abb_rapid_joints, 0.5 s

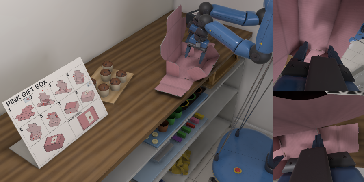R joints -21 7 96 -7 -84 22, 524 -75 102, 35 -1 -94, -3 -100 0, 0. L joints -21 0 106 -3 -96 -72, 442 88 97, 18 -1 -98, -98 4 -18, 71. Torso joints 806. Base. Camera 38 1744 1105, 33 -74 -59, -91 -41 0
T_ROB_R: MoveAbsJ [-20.9,6.8,96.2,-7.4,-84.4,22.2], vmax, fine, tool0;
T_ROB_R: g_MoveTo 0.0;
T_ROB_L: MoveAbsJ [-21.0,-0.4,105.8,-2.9,-95.9,-71.8], vmax, fine, tool0;
T_ROB_L: g_MoveTo 71.4;
Set_torso [806.2];
Set_base [0.0,0.0,0.0];

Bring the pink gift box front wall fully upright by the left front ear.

T_ROB_R: MoveAbsJ [-20.6,7.3,93.3,-7.3,-82.0,22.1], vmax, fine, tool0;
T_ROB_R: g_MoveTo 0.3;
T_ROB_L: MoveAbsJ [-13.0,-14.4,122.7,-2.5,-94.4,-79.4], vmax, fine, tool0;
Set_torso [805.4];
Set_base [0.2,0.0,0.0];
